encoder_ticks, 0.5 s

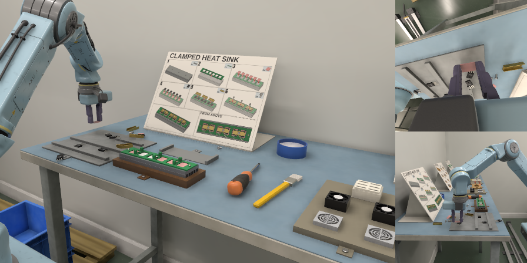R joints -10 38 26 83 -39 73 -68, 575 250 49, 1 -1 -100, 100 -5 1, 25. Torso joints 355. Base. Camera -156 -639 335, 81 52 -28, 54 -84 2
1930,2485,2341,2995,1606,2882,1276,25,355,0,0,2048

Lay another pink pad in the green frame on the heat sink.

2104,2357,2363,3207,1677,2774,1183,21,355,0,0,2048
